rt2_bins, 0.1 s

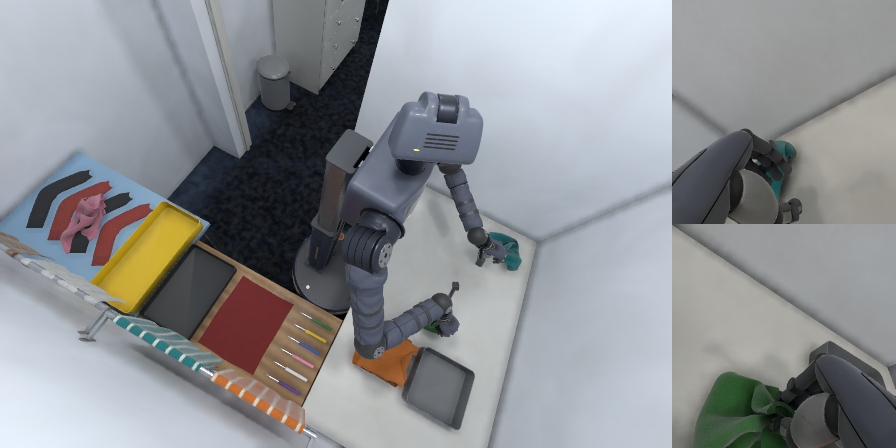R 490 -126 871, -6 2 -100, 99 -14 -6, 3, tips 14 32 125, 22 50 126, 3 50 127, -13 48 122, -27 49 109. L 574 232 887, 24 8 -97, -92 -31 -26, 28, tips 15 -25 125, 21 -69 125, 4 -68 125, -12 -68 122, -27 -71 109. Base. Camera 48 -497 2085, -10 38 -92, 85 51 12

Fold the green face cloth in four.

0 128 128 128 128 130 120 255 128 128 128 128 128 128 128 128 128 128 128 128 128 128 128 128 128 128 128 128 128 180 128 128 128 128 128 128 128 128 128 128 128 128 128 128 128 128 128 128
